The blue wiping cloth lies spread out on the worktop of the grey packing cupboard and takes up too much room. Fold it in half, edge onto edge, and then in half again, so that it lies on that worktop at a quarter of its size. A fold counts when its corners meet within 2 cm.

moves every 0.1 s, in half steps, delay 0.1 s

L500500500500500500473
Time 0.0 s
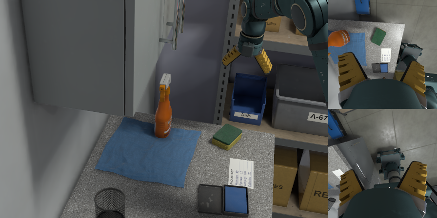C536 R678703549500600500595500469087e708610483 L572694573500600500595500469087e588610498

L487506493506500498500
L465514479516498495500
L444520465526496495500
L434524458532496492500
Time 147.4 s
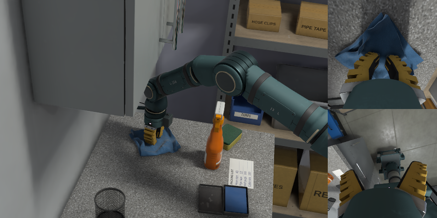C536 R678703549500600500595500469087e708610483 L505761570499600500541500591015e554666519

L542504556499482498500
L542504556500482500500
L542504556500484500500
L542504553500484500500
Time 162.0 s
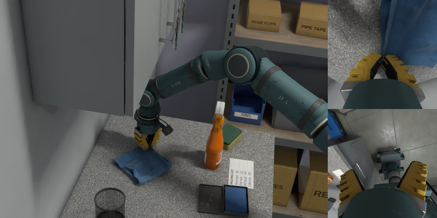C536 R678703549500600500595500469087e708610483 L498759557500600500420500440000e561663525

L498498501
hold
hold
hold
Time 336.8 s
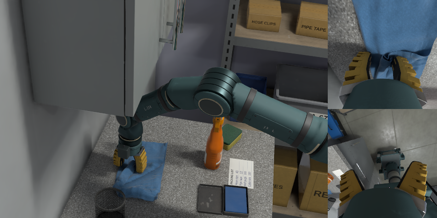C536 R678703549500600500595500469087e708610483 L486761533500600500593500464048e539663491

L490496503
L488492504
L488490504500500500490
L487486506
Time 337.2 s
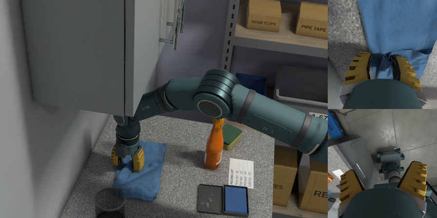C536 R678703549500600500595500469087e708610483 L484760534500600499593500464045e539664492

L485486507500500500507
L482484506
L484486505
L484488505
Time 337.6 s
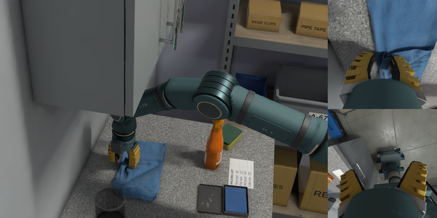C536 R678703549500600500595500469087e708610483 L481758535500600499593500464041e539665492

L484492505
L488496504
L494500502
hold
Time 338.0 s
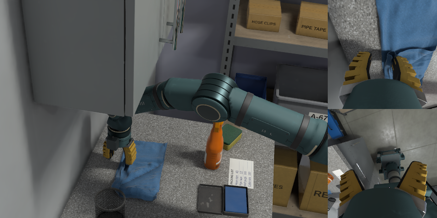C536 R678703549500600500595500469087e708610483 L478756536500600499593500464047e539668493

hold
L496500501500496500500
L491502502500492500500
L490506503500488500500
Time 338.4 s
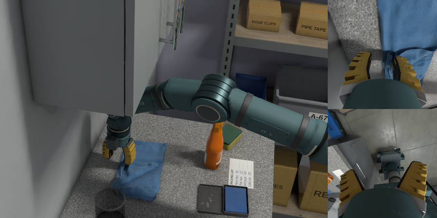C536 R678703549500600500595500469087e708610483 L477756536500600499594500465047e538669493

L492508503500486500500
L498506501500488500500
L504504499500490500500
L510506497501492502500
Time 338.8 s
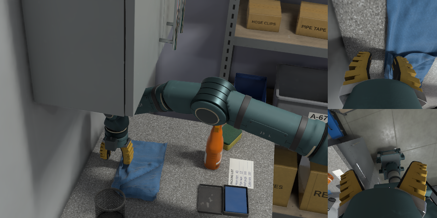C536 R678703549500600500595500469087e708610483 L476757537500600499596500473047e538671494

L512512496501494502500
L509514495
L506514498
L504510499
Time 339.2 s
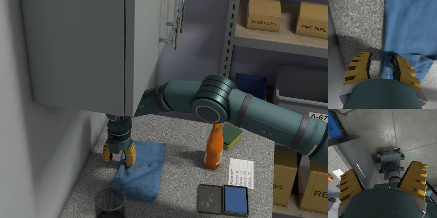C536 R678703549500600500595500469087e708610483 L478759536500600500597500478047e538669494

L503506500
L500502500
hold
hold
